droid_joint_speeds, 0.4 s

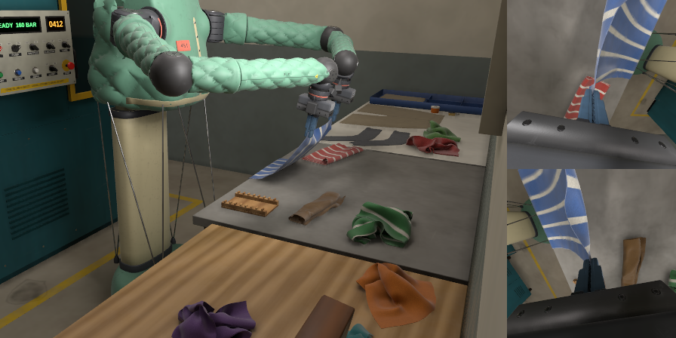R joints 79 38 -86 103 90 -94 -29, 733 -117 996, -18 -1 -98, 98 6 -18, 2. L joints 85 38 -93 105 92 -93 -21, 720 121 1004, -18 6 -98, -98 -5 18, 2. Torso joints 756. Base. Camera 1350 -1550 1393, -47 82 -32, 86 51 2

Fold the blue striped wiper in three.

[-0.06, -0.11, -0.03, -0.27, -0.07, 0.04, -0.17, 1.00, -0.08, -0.10, -0.02, -0.27, -0.05, 0.04, -0.18, 0.99, 0.000, 0.000, 0.000, 0.000]
